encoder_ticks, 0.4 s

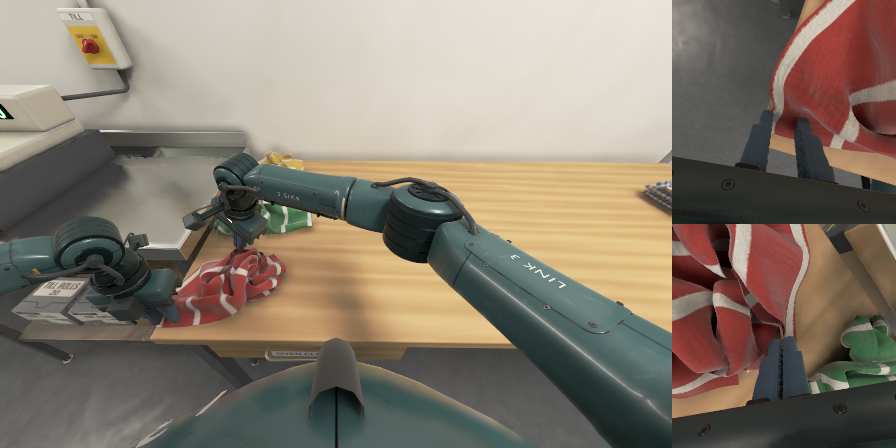R joints 81 -19 -87 50 -101 71 -78, 482 227 871, 12 30 -95, 53 79 31, 2. L joints 70 82 -86 128 -102 80 53, 321 335 834, -1 1 -100, 11 -99 -2, 23. Torso joints 345. Base. Head 0 43. Camera 112 0 1278, 73 0 -68, 0 -100 0
2968,1828,1059,2616,901,2851,1162,2,2848,2985,1068,3506,888,2963,2652,23,345,0,0,2048,2049,2538

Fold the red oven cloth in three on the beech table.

2968,1827,1060,2613,901,2851,1160,0,2845,2974,1065,3506,881,2967,2662,17,345,0,0,2048,2049,2538
